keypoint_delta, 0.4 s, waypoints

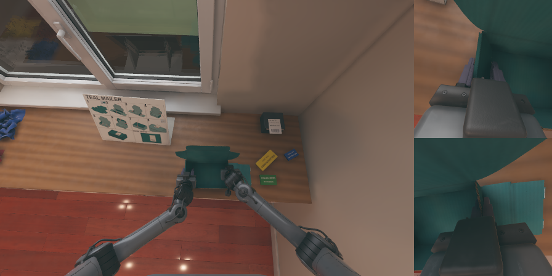R 117 964 182, -2 91 41, 100 1 2, 7. L -104 948 172, -1 75 66, 100 4 -3, 39. Base. Head 0 69. Camera 1724, 0 93 36, 100 0 0

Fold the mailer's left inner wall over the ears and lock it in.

R503505500511500499498499498 L504503499521498500490502501 B500500500 E501500
